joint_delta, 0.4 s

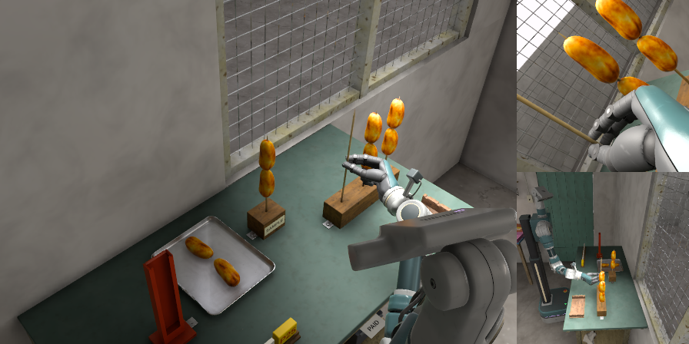R joints 10 9 64 103 55 -48 40, 457 -580 1042, 98 18 -2, 18 -98 -5, 1, tips 16 38 125, 24 54 126, 6 55 126, -10 41 61, -22 40 55. Torso joints 744. Base. Camera 20 372 1930, 45 -59 -67, -80 -60 0

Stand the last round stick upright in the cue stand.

R482486499461554537434499t501507498i499497499m500497499r500500500l500500500 B500500500
